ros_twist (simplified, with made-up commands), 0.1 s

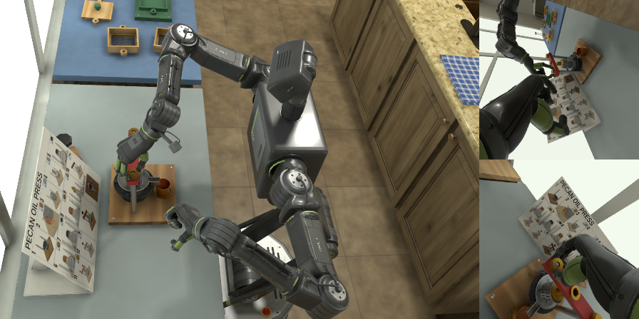R 473 77 236, 0 0 -100, 91 41 0, 21, tips 10 29 124, 24 63 125, 7 65 125, -9 39 58, -21 39 53. L 373 318 292, 63 -1 -78, 0 100 -1, 33, tips 15 -14 109, 16 -81 110, 6 -43 74, -10 -40 66, -21 -39 60. Base. Camera 441 1003 1447, -18 -62 -77, -98 11 15

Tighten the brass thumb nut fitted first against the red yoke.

right_twist: {linear: {x: 0.000, y: 0.000, z: 0.000}, angular: {x: 0.01, y: 0.03, z: -0.97}}
right_gripper: {position: 0.006}
right_thumb: {thumb_x: 0.000, thumb_y: 0.000, thumb_z: 0.000}
right_index: {index_x: 0.000, index_y: 0.000, index_z: 0.000}
right_middle: {middle_x: 0.000, middle_y: 0.000, middle_z: 0.000}
right_ring: {ring_x: 0.000, ring_y: 0.000, ring_z: 0.000}
right_little: {little_x: 0.000, little_y: 0.000, little_z: 0.000}
left_twist: {linear: {x: 0.000, y: 0.000, z: 0.000}, angular: {x: 0.00, y: 0.00, z: 0.00}}
left_gripper: {position: 0.033}
left_thumb: {thumb_x: 0.000, thumb_y: 0.000, thumb_z: 0.000}
left_index: {index_x: 0.000, index_y: 0.000, index_z: 0.000}
left_middle: {middle_x: 0.000, middle_y: 0.000, middle_z: 0.000}
left_ring: {ring_x: 0.000, ring_y: 0.000, ring_z: 0.000}
left_little: {little_x: 0.000, little_y: 0.000, little_z: 0.000}
cmd_vel: {linear: {x: 0.000, y: 0.000}, angular: {z: 0.00}}
